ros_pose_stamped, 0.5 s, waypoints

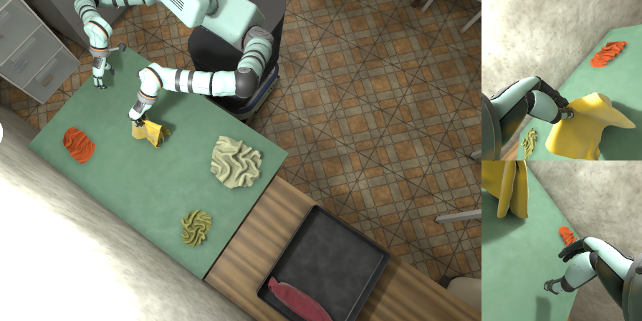R 601 -187 123, 0 0 -100, 98 18 0, 51, tips 13 7 105, 18 71 105, 3 71 105. L 668 56 176, 13 -1 -99, -99 8 -13, 0, tips 13 -27 105, 18 -38 104, 3 -39 105. Base. Camera 798 600 1245, -20 -15 -97, -57 82 -1
right_pose: {position: {x: 0.6008, y: -0.1866, z: 0.1234}, orientation: {x: 0.642, y: 0.767, z: 0.001, w: 0.001}}
right_gripper: {position: 0.0509}
right_thumb: {thumb_x: 0.0126, thumb_y: 0.0074, thumb_z: 0.1047}
right_index: {index_x: 0.0175, index_y: 0.0707, index_z: 0.1054}
right_middle: {middle_x: 0.0034, middle_y: 0.0711, middle_z: 0.1052}
left_pose: {position: {x: 0.6679, y: 0.0557, z: 0.1762}, orientation: {x: -0.677, y: 0.733, z: -0.050, w: 0.043}}
left_gripper: {position: 0.0000}
left_thumb: {thumb_x: 0.0130, thumb_y: -0.0268, thumb_z: 0.1053}
left_index: {index_x: 0.0178, index_y: -0.0381, index_z: 0.1041}
left_middle: {middle_x: 0.0032, middle_y: -0.0386, middle_z: 0.1046}
base: {forward: 0.0000, left: 0.0000, turn_left: 0.000}

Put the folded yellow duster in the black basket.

right_pose: {position: {x: 0.6009, y: -0.1866, z: 0.1234}, orientation: {x: 0.642, y: 0.767, z: 0.001, w: 0.001}}
right_thumb: {thumb_x: 0.0126, thumb_y: 0.0070, thumb_z: 0.1048}
right_index: {index_x: 0.0178, index_y: 0.0715, index_z: 0.1055}
right_middle: {middle_x: 0.0037, middle_y: 0.0705, middle_z: 0.1052}
left_pose: {position: {x: 0.6873, y: 0.0735, z: 0.2534}, orientation: {x: -0.679, y: 0.717, z: -0.114, w: 0.108}}
left_thumb: {thumb_x: 0.0181, thumb_y: -0.0656, thumb_z: 0.0852}
left_index: {index_x: 0.0135, index_y: -0.0167, index_z: 0.0903}
left_middle: {middle_x: 0.0042, middle_y: -0.0285, middle_z: 0.0977}
base: {forward: 0.0000, left: -0.0002, turn_left: 0.000}
